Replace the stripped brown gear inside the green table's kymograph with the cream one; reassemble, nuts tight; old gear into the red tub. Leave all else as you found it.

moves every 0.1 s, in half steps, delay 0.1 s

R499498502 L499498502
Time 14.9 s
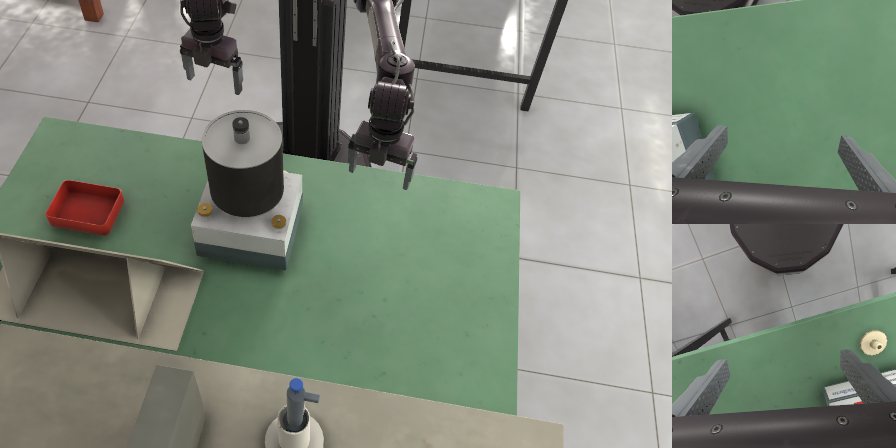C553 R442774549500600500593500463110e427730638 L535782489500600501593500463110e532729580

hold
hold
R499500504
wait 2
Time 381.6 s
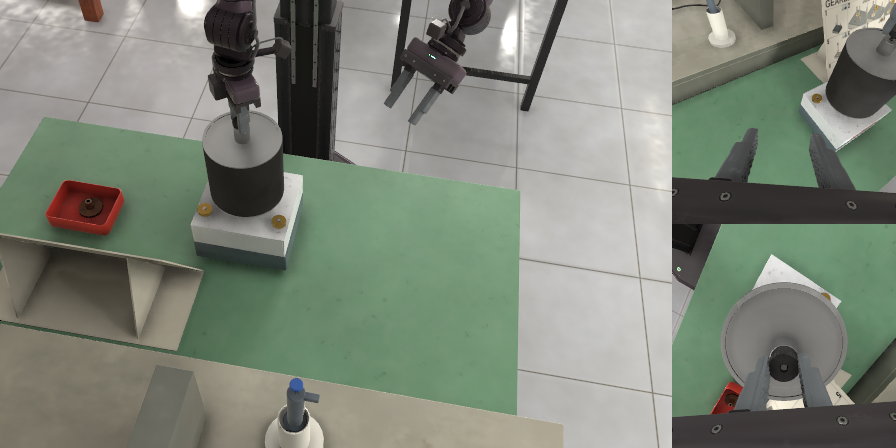C553 R465734479500600500534500406027e415643532 L539729482447566448430501572050e615683583

R496500502500608500500e500510494
R496502502500608500500e506498500
R496502502500608500500e504502498
R496502502500608500500e504502498
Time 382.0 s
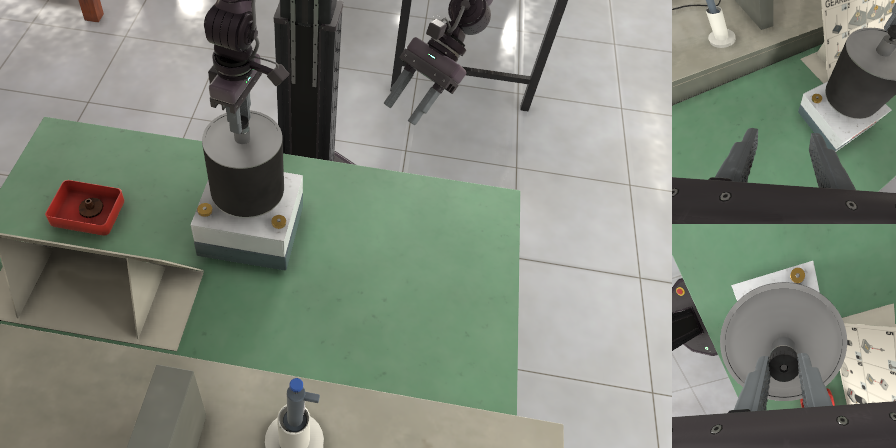C553 R465734479500600500454500411027e413645531 L539729482447566448430501572050e615683583

R496502502500608500500e504502498
R496502502500608500500e504502498
R496502502500608500500e504502498
R496502502500608500500e503504497
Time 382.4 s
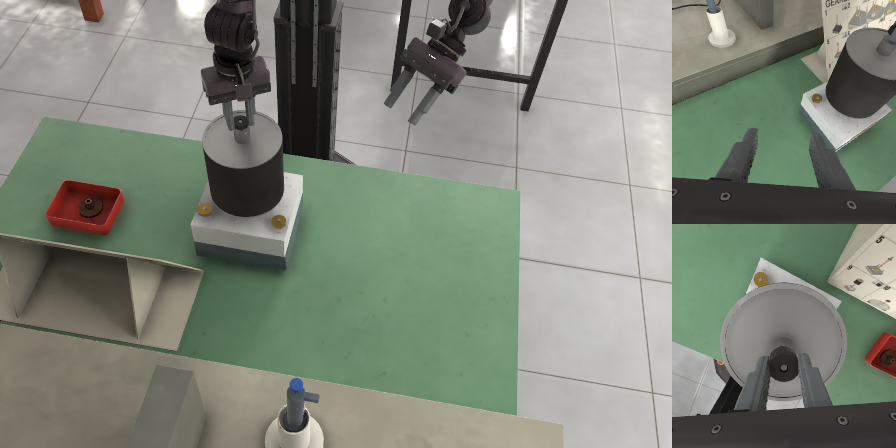C553 R465734479500600500403500474027e413645531 L539729482447566448430501572050e615683583

R496502502500608500500e504502498
R496502502500608500500e504502498
R496502502500608500500e504502498
R494502500500608500500e504502498
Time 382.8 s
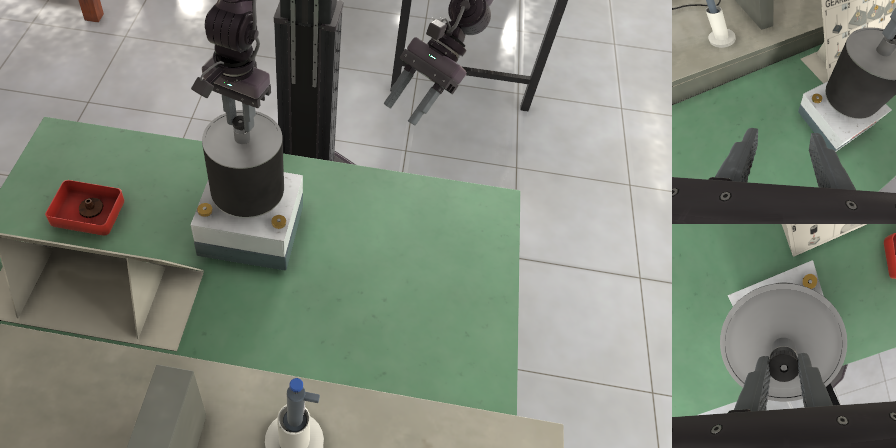C553 R465734479500600500422500563027e413645530 L539729482447566448430501572050e615683583

R493502502500608500500e503504497
R493502502500608500500e504502498
R493502502500608500500e505502497
R495502503500608500500e505502497
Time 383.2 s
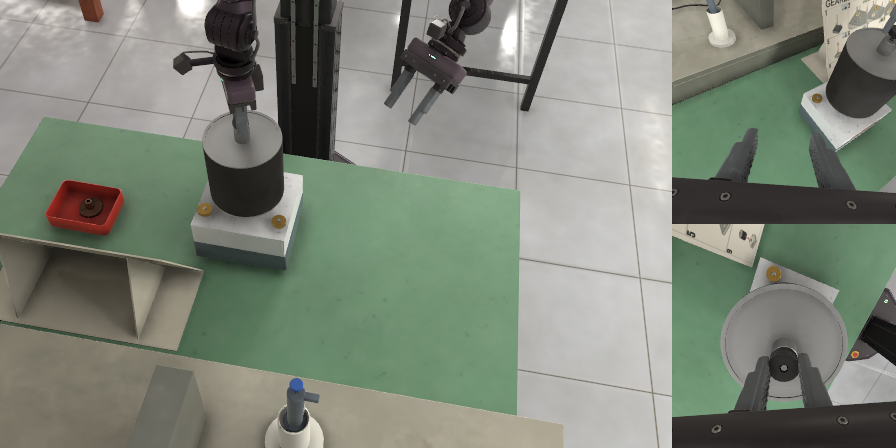C553 R465734479500600500484500599027e413645531 L540729482447566448430501572050e615683583

R495502503500608500500e507500498
R495502503502608501500e508504497
R495502503500608500500e505504497
R495502503500608500500e503504497
